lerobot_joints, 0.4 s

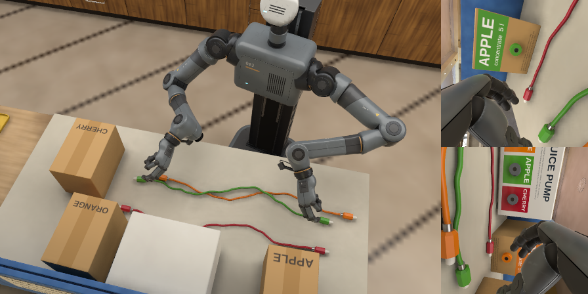R joints 19 41 -31 117 -14 -70 1, 625 -256 104, 51 -66 -54, 83 53 14, 60, tips 17 8 124, 27 85 125, 6 85 125, -13 40 67. L joints 27 80 -44 136 19 -102 57, 489 365 93, -6 64 -76, -98 -20 -8, 60, tips 17 -9 124, 27 -85 125, 6 -85 125, -13 -40 66. Torso joints 566. Base. Camera 1124 301 1359, -48 -24 -84, -45 89 0
{"right_j1.pos": 18.9, "right_j2.pos": 40.6, "right_j3.pos": -30.5, "right_j4.pos": 117.2, "right_j5.pos": -13.6, "right_j6.pos": -69.7, "right_j7.pos": 1.2, "right_grip.pos": 63, "right_thumb_x.pos": 17.1, "right_thumb_y.pos": 8.5, "right_thumb_z.pos": 123.9, "right_index_x.pos": 27.1, "right_index_y.pos": 85.2, "right_index_z.pos": 124.7, "right_middle_x.pos": 5.6, "right_middle_y.pos": 84.9, "right_middle_z.pos": 124.6, "right_ring_x.pos": -13.1, "right_ring_y.pos": 40.1, "right_ring_z.pos": 67.3, "left_j1.pos": 27.0, "left_j2.pos": 80.4, "left_j3.pos": -43.7, "left_j4.pos": 135.7, "left_j5.pos": 19.4, "left_j6.pos": -101.6, "left_j7.pos": 56.5, "left_grip.pos": 63, "left_thumb_x.pos": 17.1, "left_thumb_y.pos": -8.7, "left_thumb_z.pos": 123.9, "left_index_x.pos": 27.1, "left_index_y.pos": -85.2, "left_index_z.pos": 124.7, "left_middle_x.pos": 5.6, "left_middle_y.pos": -85.4, "left_middle_z.pos": 124.6, "left_ring_x.pos": -13.1, "left_ring_y.pos": -40.2, "left_ring_z.pos": 66.4, "t1.pos": 565.8, "forward.pos": 0.0, "left.pos": 0.0, "turn_left.pos": 0.0}

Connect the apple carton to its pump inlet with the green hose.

{"right_j1.pos": 23.5, "right_j2.pos": 35.7, "right_j3.pos": -29.3, "right_j4.pos": 113.6, "right_j5.pos": -6.8, "right_j6.pos": -81.0, "right_j7.pos": 3.9, "right_grip.pos": 62, "right_thumb_x.pos": 17.0, "right_thumb_y.pos": 8.5, "right_thumb_z.pos": 123.9, "right_index_x.pos": 27.4, "right_index_y.pos": 84.5, "right_index_z.pos": 124.7, "right_middle_x.pos": 5.6, "right_middle_y.pos": 85.1, "right_middle_z.pos": 124.6, "right_ring_x.pos": -13.1, "right_ring_y.pos": 40.1, "right_ring_z.pos": 67.6, "left_j1.pos": 27.4, "left_j2.pos": 79.7, "left_j3.pos": -47.8, "left_j4.pos": 135.1, "left_j5.pos": 15.5, "left_j6.pos": -103.6, "left_j7.pos": 54.5, "left_grip.pos": 63, "left_thumb_x.pos": 17.1, "left_thumb_y.pos": -8.7, "left_thumb_z.pos": 123.9, "left_index_x.pos": 27.0, "left_index_y.pos": -86.0, "left_index_z.pos": 124.7, "left_middle_x.pos": 5.6, "left_middle_y.pos": -85.8, "left_middle_z.pos": 124.6, "left_ring_x.pos": -13.1, "left_ring_y.pos": -40.2, "left_ring_z.pos": 66.3, "t1.pos": 565.0, "forward.pos": 0.0, "left.pos": 0.0, "turn_left.pos": 0.0}
